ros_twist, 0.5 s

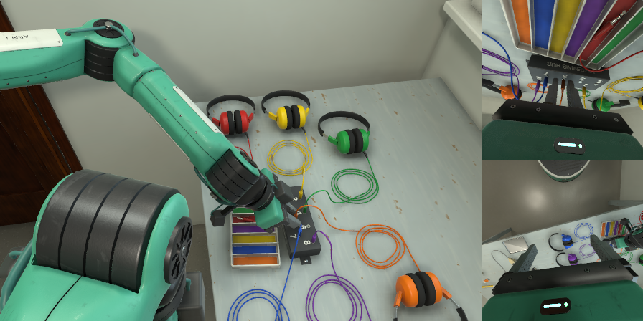R 547 -111 338, 0 0 -100, 0 100 0, 110. L 755 186 51, 59 5 -81, -8 100 1, 18. Camera 612 -236 764, 5 63 -77, 100 -8 0

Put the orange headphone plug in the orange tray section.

right_twist: {linear: {x: 0.000, y: 0.001, z: 0.000}, angular: {x: 0.00, y: 0.00, z: 0.00}}
right_gripper: {position: 0.110}
left_twist: {linear: {x: 0.000, y: 0.000, z: 0.007}, angular: {x: 0.00, y: 0.00, z: 0.00}}
left_gripper: {position: 0.000}
